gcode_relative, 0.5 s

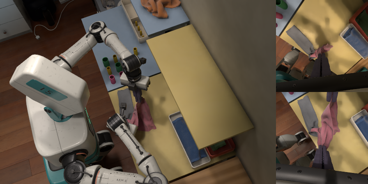R 293 -61 141, 15 17 -97, 76 -66 0, 3. L 394 52 202, -3 -18 -98, 75 -65 10, 2. Base. Camera 267 -600 1515, 9 46 -88, 93 -35 -9

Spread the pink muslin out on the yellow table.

T1 G91 G1 X7.0 Y20.4 Z17.3 A0.0 B-0.2 C8.3 S4.1
T2 G91 G1 X-6.5 Y48.6 Z23.3 A-1.2 B1.4 C8.4 S4.9
